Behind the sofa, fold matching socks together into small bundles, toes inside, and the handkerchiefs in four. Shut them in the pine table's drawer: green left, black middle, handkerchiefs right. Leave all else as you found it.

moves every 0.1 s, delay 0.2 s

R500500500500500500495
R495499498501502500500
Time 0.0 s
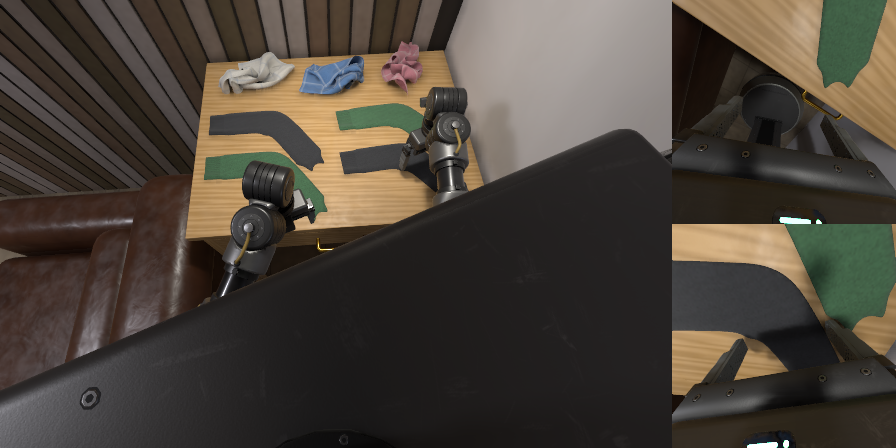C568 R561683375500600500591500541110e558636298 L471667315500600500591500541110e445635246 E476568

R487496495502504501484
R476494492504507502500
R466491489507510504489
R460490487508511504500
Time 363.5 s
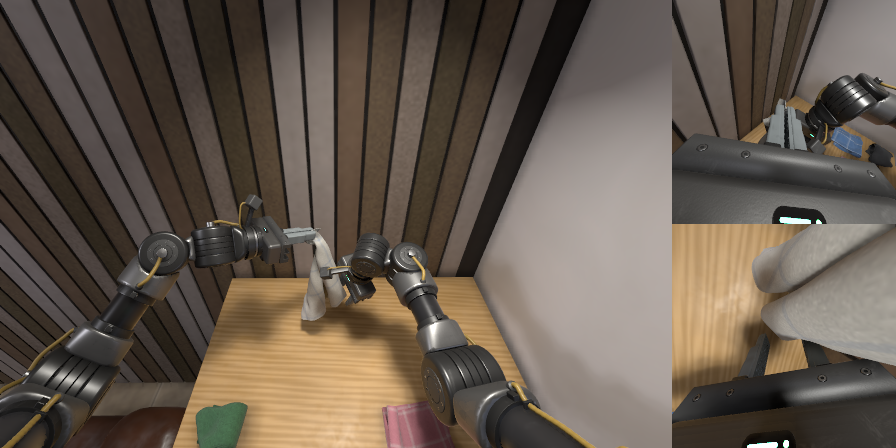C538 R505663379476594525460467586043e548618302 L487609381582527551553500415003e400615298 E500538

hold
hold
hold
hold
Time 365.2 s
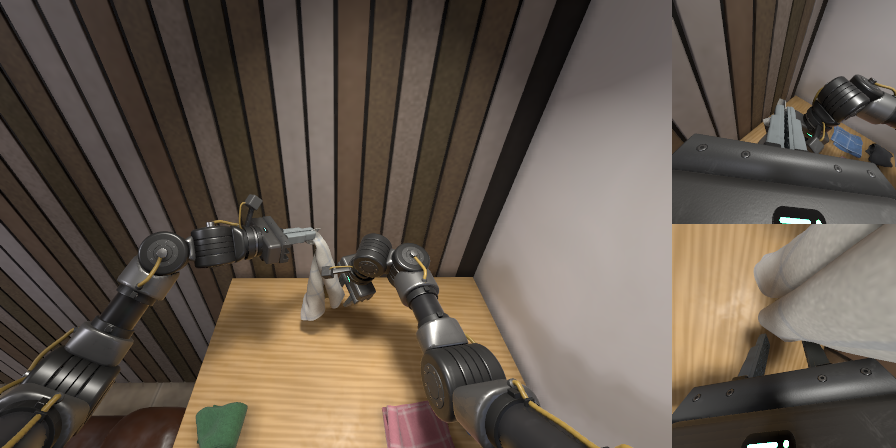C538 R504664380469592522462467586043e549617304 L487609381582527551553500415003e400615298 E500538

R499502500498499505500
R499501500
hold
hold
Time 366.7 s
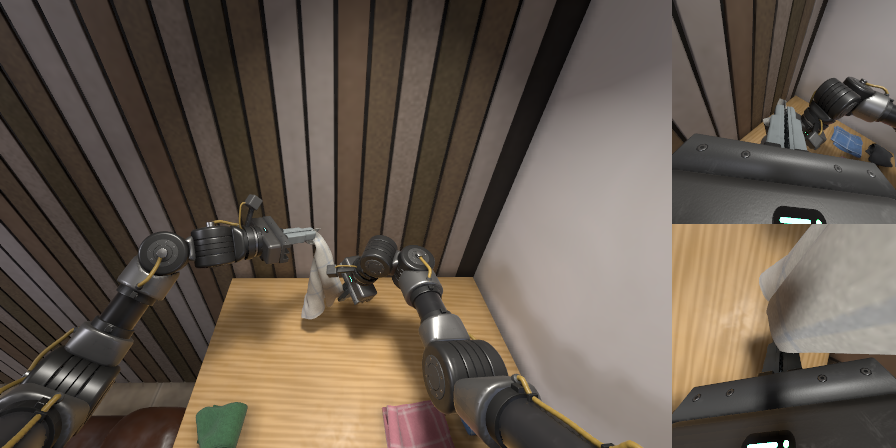C538 R503665379461590518463466587002e549616304 L487609381582527551553500415003e400615298 E500538

hold
hold
hold
hold
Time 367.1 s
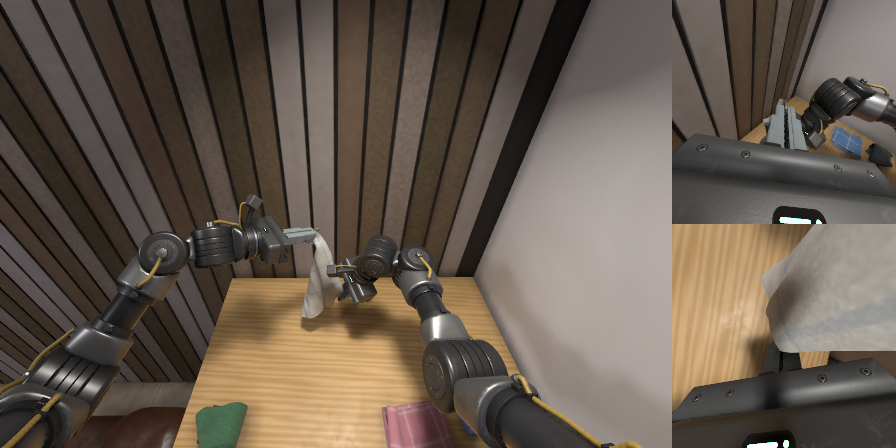C538 R503665380461590518463466587002e549616304 L487609381582527551553500415003e400615298 E500538

hold
hold
hold
hold
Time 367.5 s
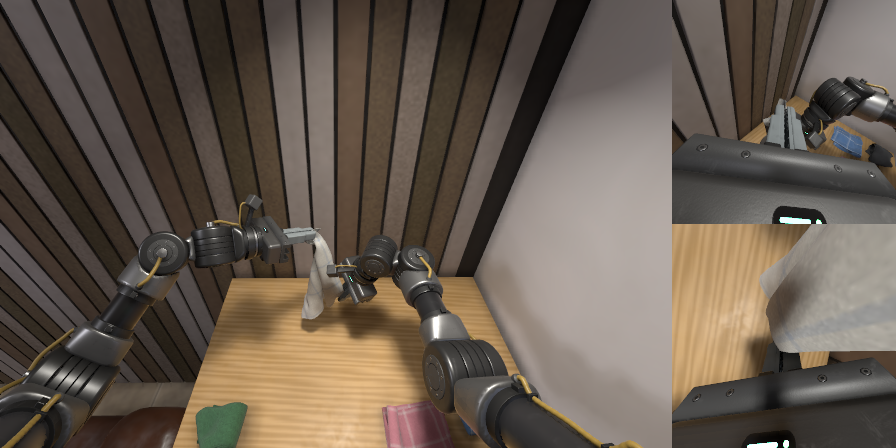C538 R503665380461590518463466587002e549616304 L487609381582527551553500415003e400615298 E500538

hold
hold
R501499500503501499500
R501499500507502498500e500516485 L500500500501499500500
R502498500511504498500 L499499500501498500500
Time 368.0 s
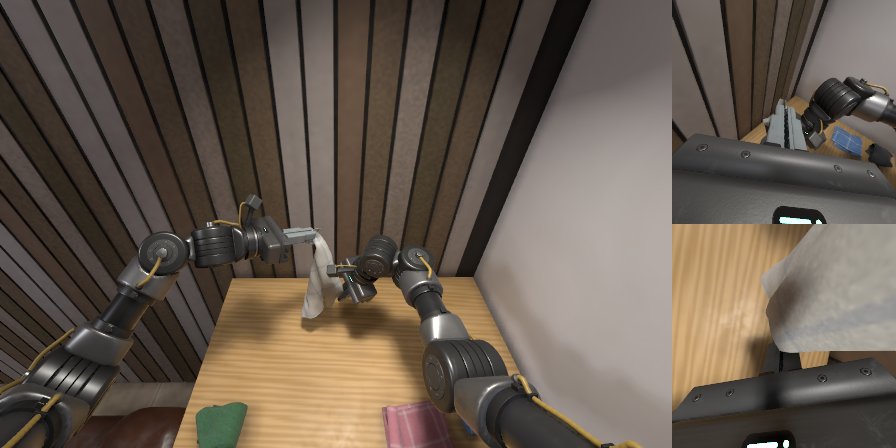C538 R503665380461590519463466586002e549617304 L487609381582527551553500415003e400615298 E500538

R502497499514505498500 L498499499501498501500
R503494499516506497500 L497499499501497501500
R504492500517507498500 L496500499501495501500
R506489500516508500500 L493500500501494502500
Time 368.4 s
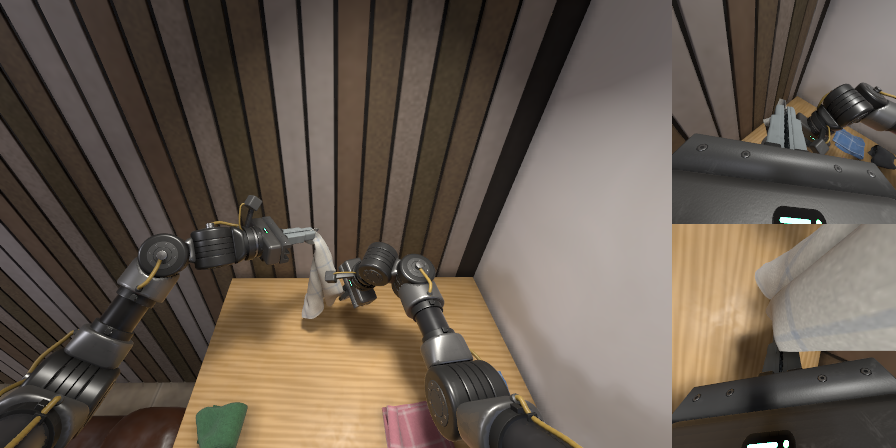C538 R504664380466587535466454582002e553627295 L486609381580527553555501416003e400616297 E500538

R507487500515509501500 L491499500500493503500
R509483500514510503500 L489499500500492503500
R510480500513510505500 L487500500500490503500
R513476499511510507500 L485501499499488504500
